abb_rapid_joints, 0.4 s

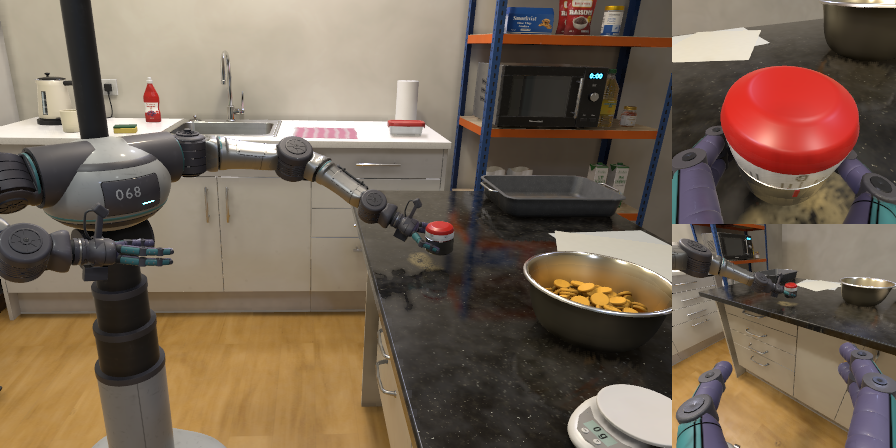R joints 132 50 28 114 43 -38 -47, 341 -81 160, 19 96 -20, 98 -18 9, 74, tips 0 -42 97, 8 43 98, -8 43 98. L joints 87 62 61 54 -11 9 28, 492 510 45, 87 33 -37, 32 -94 -10, 54, tips 0 34 96, 8 -32 97, -8 -32 97. Torso joints 288. Camera 1009 -419 458, -63 70 -34, 74 67 2
T_ROB_R: MoveAbsJ [131.9,49.9,27.6,113.8,43.4,-38.4,-46.6], vmax, fine, tool0;
T_ROB_R: g_MoveTo 73.8;
T_ROB_R: Set_thumb [0.0,-42.3,97.4];
T_ROB_R: Set_index [7.6,42.8,97.7];
T_ROB_R: Set_middle [-7.6,42.8,97.7];
T_ROB_L: MoveAbsJ [86.6,62.2,61.0,53.9,-11.4,9.2,27.6], vmax, fine, tool0;
T_ROB_L: g_MoveTo 54.4;
T_ROB_L: Set_thumb [0.0,33.8,95.8];
T_ROB_L: Set_index [7.6,-31.8,96.9];
T_ROB_L: Set_middle [-7.6,-32.0,96.6];
Set_torso [288.0];

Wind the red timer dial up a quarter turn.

T_ROB_R: MoveAbsJ [123.7,37.8,47.3,113.4,69.5,-6.6,-39.2], vmax, fine, tool0;
T_ROB_R: g_MoveTo 73.2;
T_ROB_R: Set_thumb [0.0,-44.5,95.9];
T_ROB_R: Set_index [7.6,43.6,96.4];
T_ROB_R: Set_middle [-7.6,43.6,96.4];
T_ROB_L: MoveAbsJ [117.4,61.1,29.1,77.4,-1.3,12.3,9.7], vmax, fine, tool0;
T_ROB_L: g_MoveTo 39.9;
T_ROB_L: Set_thumb [0.0,-8.2,78.3];
T_ROB_L: Set_index [7.6,3.3,86.0];
T_ROB_L: Set_middle [-7.6,3.3,85.7];
